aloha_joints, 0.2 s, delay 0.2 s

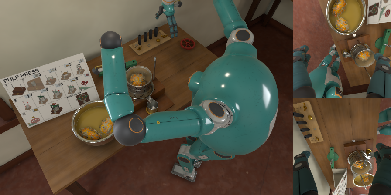R joints 106 76 -60 105 109 -105 -89, 441 -239 344, 0 1 -100, -84 54 0, 126, tips 0 -88 137, 12 87 139, -12 87 139. L joints 121 79 -77 103 -65 102 9, 440 246 377, 0 0 -100, 71 -70 0, 126, tips 0 88 137, 12 -87 139, -12 -87 139. Torso joints 453. Base. Camera 85 682 1104, 25 -50 -83, -88 -47 2
[2.114, 1.374, -1.336, 1.792, -1.131, 1.776, 0.151, 1.00, 0.000, 0.088, 0.137, 0.012, -0.087, 0.139, -0.012, -0.087, 0.139, 1.844, 1.319, -1.053, 1.839, 1.908, -1.830, -1.558, 1.00, 0.000, -0.088, 0.137, 0.012, 0.087, 0.139, -0.012, 0.087, 0.139, 0.453, 0.000, 0.000, 0.000]

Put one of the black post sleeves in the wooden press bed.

[2.112, 1.377, -1.337, 1.791, -1.131, 1.776, 0.147, 1.00, 0.000, 0.087, 0.138, 0.012, -0.086, 0.139, -0.012, -0.086, 0.138, 1.846, 1.315, -1.054, 1.838, 1.908, -1.830, -1.554, 1.00, 0.000, -0.087, 0.137, 0.012, 0.088, 0.139, -0.012, 0.087, 0.139, 0.453, 0.001, -0.044, 0.068]
